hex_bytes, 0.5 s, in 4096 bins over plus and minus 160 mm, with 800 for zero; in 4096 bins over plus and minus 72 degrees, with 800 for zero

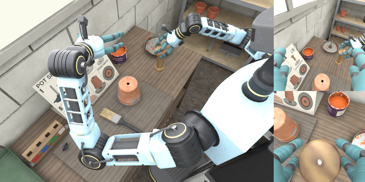R 120 685 693, -57 81 12, 21 0 98, 56, tips 19 -36 131, 19 35 131, -19 46 131, -19 -45 131. L -122 418 472, 20 43 88, 98 -9 -18, 112, tips 19 66 131, 19 -66 131, -19 -66 131, -19 66 131. Base. Camera 935, -1 85 53, 100 1 0

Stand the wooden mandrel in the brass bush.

943DE778E6FB7FF968805800800800800800800800800800800800800802803802800800800000800800800800800800800800800800800800800800800
